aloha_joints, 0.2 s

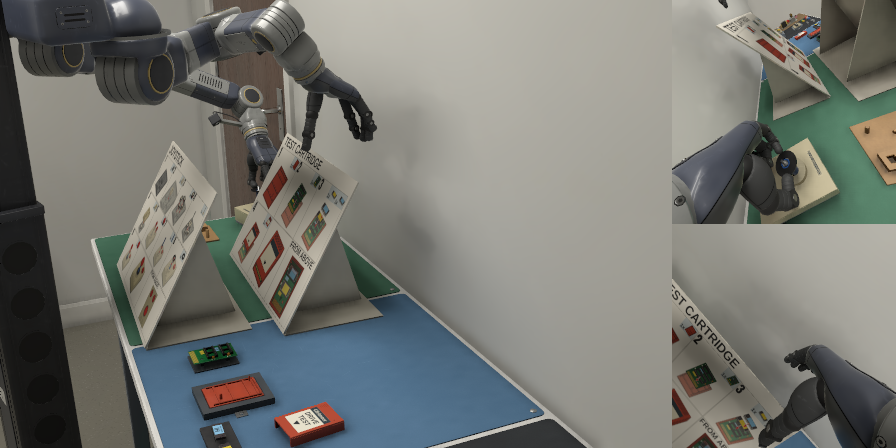R joints -28 96 76 124 -65 -101 -92, 392 -331 322, 0 0 -100, 100 0 0, 96, tips 15 -12 123, 21 106 124, 4 106 125, -13 107 122, -28 104 102. L joints 33 78 -113 51 138 -67 -90, 519 162 80, -14 -2 -99, 5 100 -3, 19, tips 17 -23 106, 17 -70 108, 6 -44 66, -10 -42 59, -22 -41 53. Torso joints 649. Base. Camera -440 -1483 666, 55 76 -34, 80 -59 -4
[0.578, 1.358, -1.971, 0.890, 2.413, -1.163, -1.565, 0.20, 0.017, -0.023, 0.106, 0.017, -0.070, 0.108, 0.006, -0.044, 0.066, -0.010, -0.042, 0.059, -0.022, -0.041, 0.053, -0.484, 1.675, 1.334, 2.165, -1.138, -1.761, -1.599, 1.00, 0.015, -0.012, 0.123, 0.021, 0.106, 0.124, 0.004, 0.106, 0.125, -0.013, 0.107, 0.122, -0.028, 0.104, 0.102, 0.649, 0.000, 0.000, 0.000]

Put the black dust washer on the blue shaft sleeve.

[0.577, 1.355, -1.970, 0.888, 2.412, -1.163, -1.566, 0.16, 0.017, -0.024, 0.105, 0.017, -0.066, 0.106, 0.006, -0.044, 0.065, -0.010, -0.041, 0.059, -0.021, -0.041, 0.053, -0.484, 1.675, 1.334, 2.165, -1.138, -1.761, -1.599, 1.00, 0.015, -0.012, 0.123, 0.021, 0.106, 0.124, 0.004, 0.106, 0.125, -0.013, 0.107, 0.122, -0.028, 0.104, 0.102, 0.649, 0.000, 0.000, 0.001]
